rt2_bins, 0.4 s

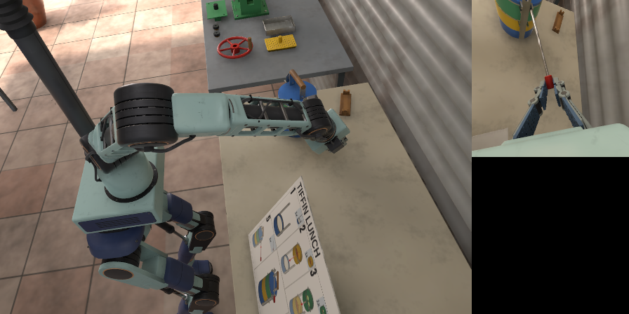R 613 24 187, 40 40 -83, 84 19 50, 16. Base. Camera 354 -597 945, -3 64 -77, 99 -10 -12

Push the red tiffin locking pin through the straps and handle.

0 123 134 129 129 126 126 254 128 128 128
